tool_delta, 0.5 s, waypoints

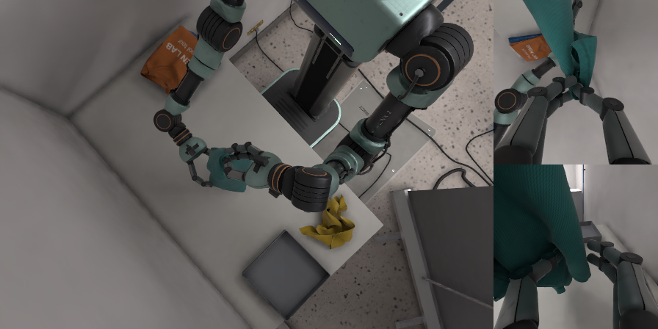R -98 1113 74, 61 24 -76, -78 0 -62, 34, tips 0 -26 146, 12 25 146, -12 25 147. L -40 811 101, -71 62 34, -63 -33 -71, 0, tips 0 3 145, 12 -6 148, -12 -7 145. Base. Camera 1322, 0 99 10, 100 0 0

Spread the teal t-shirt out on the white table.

R500497501500500500483t500509500i500491500m500491500 L500500500500500500500t500473481i500526486m500519491 B500500500
